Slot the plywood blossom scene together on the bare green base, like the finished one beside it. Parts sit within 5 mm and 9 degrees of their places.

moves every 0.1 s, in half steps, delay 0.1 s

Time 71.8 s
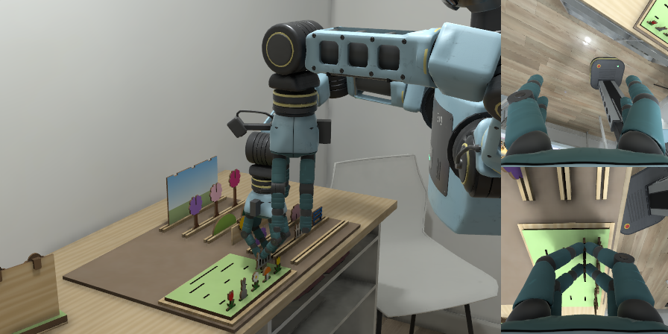C517 R507651591499600499586500448000t518494630i519507631m481507631r481493630e548567649 L515585480500600500510500599112t519566631i519434631m481434631r481566631e577533436

R500508500
R502506500
R502506500
hold
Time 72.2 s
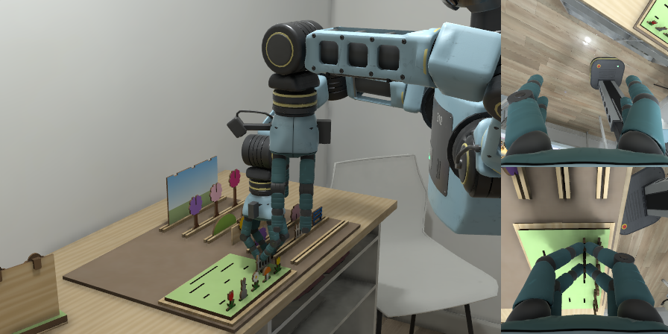C517 R507652590502600498586497449000t518494630i519507631m481507631r481493630e548568649 L515585480500600500510500599112t519566631i519434631m481434631r481566631e577533436

R502502502
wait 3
R502502500
R502504500
R502508500
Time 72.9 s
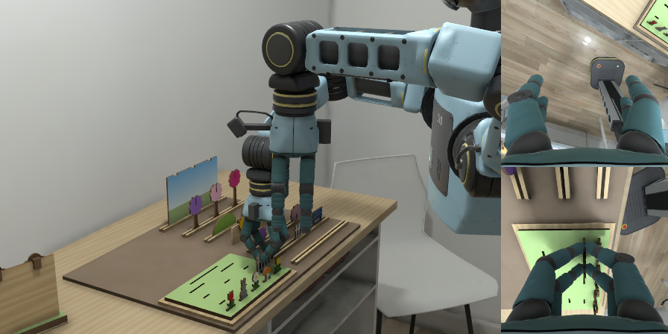C517 R507653590502600498586497449000t518494630i519507631m481507631r481493630e548568649 L515585480500600500510500599112t519566631i519434631m481434631r481566631e577533436

R502510500
R502512500
R502512500
R502510502
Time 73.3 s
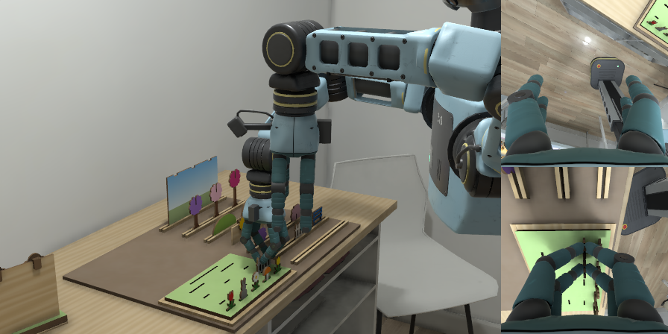C517 R507654590502600498586498449000t518494630i519507631m481507631r481493630e547569649 L515585480500600500510500599112t519566631i519434631m481434631r481566631e577533436

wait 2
R502502502t500518490i500471480m500471480r500529480
R502500502t500506497i500489495m500489495r500511495
Rt500499500i500501500m500501500r500499500
Rt500497500i500503500m500503500r500497500
R502500500t500496500i500505500m500505500r500495500
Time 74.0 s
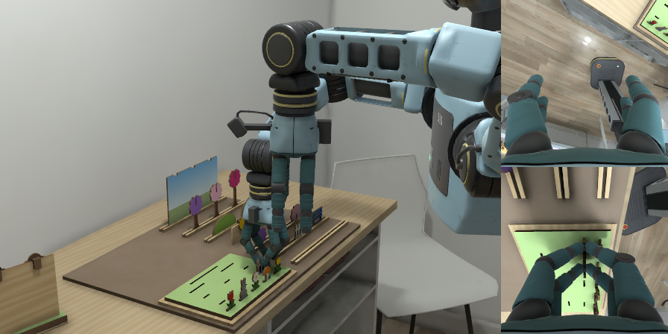C517 R507654590502600498586498449000t518492630i519508631m481508631r481492631e547569649 L515585480500600500510500599112t519566631i519434631m481434631r481566631e577533436

R502498500t500493501i500506500m500507500r500494500
R502486500t500495501
R505474503m500503500
R511464518
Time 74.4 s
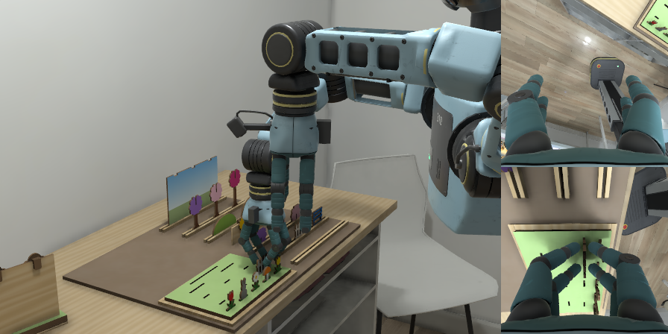C517 R507654590502600498586497449011t518486631i519514631m481514631r481486631e547569649 L515585480500600500510500599112t519566631i519434631m481434631r481566631e577533436

R521462541
R534466576
R549474606
R559482626
